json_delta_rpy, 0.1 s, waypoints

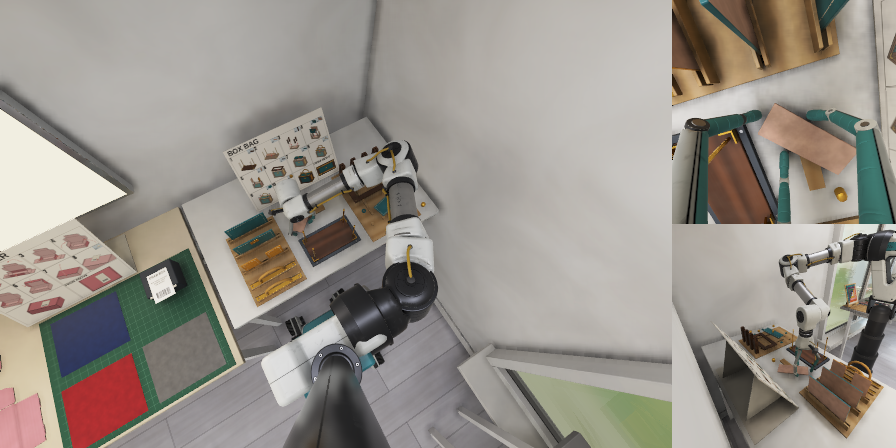R 488 -116 12, 0 0 -100, 69 -72 0, 76, tips 0 -44 200, 38 23 199, -38 23 200. Base. Camera 27 -35 1158, 31 -18 -93, -50 -87 0

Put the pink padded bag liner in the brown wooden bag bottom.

{"arm": {"position": {"x": 0.2, "y": 0.0, "z": 0.8}, "grip": 0.33, "thumb": {"thumb_x": 0.0, "thumb_y": 10.9, "thumb_z": 0.0}, "index": {"index_x": -8.7, "index_y": -5.7, "index_z": 0.0}, "middle": {"middle_x": 8.7, "middle_y": -5.7, "middle_z": 0.0}}, "base": {"forward": 0.0, "left": -0.4, "turn_left": 0.0}}
